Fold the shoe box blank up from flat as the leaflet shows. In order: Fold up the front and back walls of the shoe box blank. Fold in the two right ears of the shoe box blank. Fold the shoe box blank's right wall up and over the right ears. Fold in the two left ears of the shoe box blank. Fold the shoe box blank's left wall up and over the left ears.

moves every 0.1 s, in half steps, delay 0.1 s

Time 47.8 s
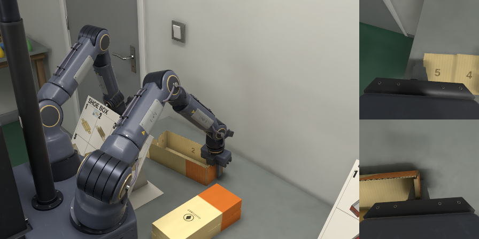C529 R537731556510599513579500438006e486617516 L443732629521594527579500438000e423604585

hold
L506500495
hold
hold
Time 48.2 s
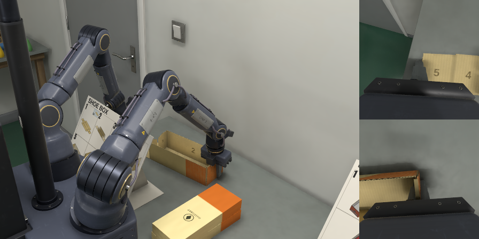C529 R537731556510599513579500438006e486617516 L443732629520594528579501439000e423604585

L506496495
L506490495
L505484494
L505478494
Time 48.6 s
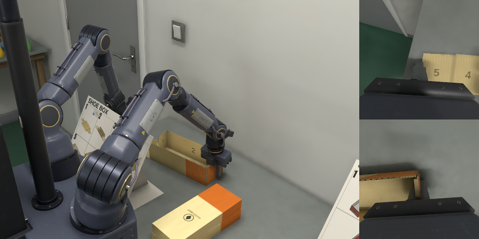C529 R537731556510599513579500438006e486617516 L444731629521594527579501439000e424603584

L509470492
L510462490
L515456486
L519454481
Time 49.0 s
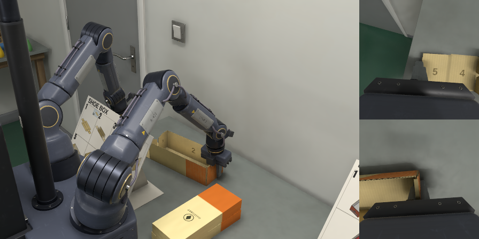C529 R537731556510599513579500438006e486617516 L445725629521594527579500438000e428598578

L525456479
L525462479
L519478484
L509492492
